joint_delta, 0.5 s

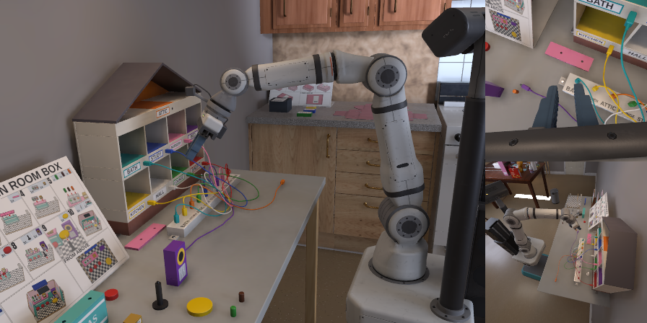R joints -21 6 91 9 49 -17, 586 234 236, 47 32 -82, 56 -83 0, 19. Torso joints 318. Base. Camera -14 1152 562, 42 -86 -31, -90 -43 -3

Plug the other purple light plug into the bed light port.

R427580459645528221500 B500500500
